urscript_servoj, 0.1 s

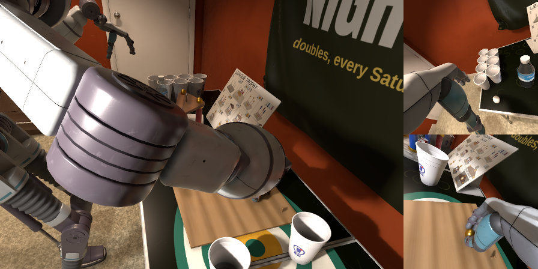R joints 94 59 -104 89 104 -25 -36, 710 -314 30, 1 1 -100, 63 78 2, 18, tips 21 38 153, 33 76 154, 9 77 154. L joints -15 31 62 143 48 -90 22, 314 581 284, 2 2 -100, -87 -50 -3, 119, tips 21 14 152, 30 -130 154, 6 -130 154. Torso joints 476. Base. Camera 333 -846 624, 26 81 -52, 96 -28 5
servoj([1.6418, 1.0274, -1.8161, 1.5521, 1.8167, -0.4331, -0.6293]) # right
rq_move(215) # right
set_thumb([0.021, 0.038, 0.153]) # right
set_index([0.033, 0.076, 0.154]) # right
set_middle([0.009, 0.077, 0.154]) # right
servoj([-0.2614, 0.5451, 1.0785, 2.4957, 0.8320, -1.5693, 0.3788]) # left
rq_move(0) # left
set_thumb([0.021, 0.014, 0.152]) # left
set_index([0.030, -0.130, 0.154]) # left
set_middle([0.006, -0.130, 0.154]) # left
set_torso([0.476])
set_base([0.000, 0.000, 0.0000])

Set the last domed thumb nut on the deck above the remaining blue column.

rq_move(248) # right
set_thumb([0.022, 0.048, 0.150]) # right
set_index([0.032, 0.071, 0.153]) # right
set_middle([0.009, 0.072, 0.152]) # right
